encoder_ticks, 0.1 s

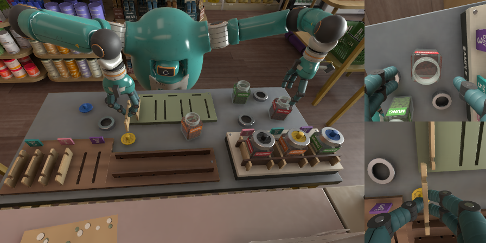R joints 137 71 -91 105 117 -88 -27, 465 -159 112, 4 3 -100, 2 100 3, 0, tips 0 -8 144, 12 9 146, -12 9 146. L joints 128 104 -86 99 -70 104 9, 426 438 128, 1 -1 -100, 97 -26 1, 82, tips 0 50 145, 12 -49 147, -12 -49 147. Torso joints 418. Base. Camera 916 -33 595, -63 9 -77, 10 99 4
3610,2851,1008,3247,3382,1048,1740,0,0,-8,144,12,9,146,-12,9,146,3502,3236,1074,3179,1255,3231,2153,82,0,50,145,12,-49,147,-12,-49,147,418,0,0,2048

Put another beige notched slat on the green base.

3624,2826,1032,3318,3402,1075,1838,0,0,19,126,12,-13,134,-12,-13,134,3502,3236,1074,3179,1255,3231,2152,83,0,50,146,12,-49,147,-12,-49,147,418,0,0,2048
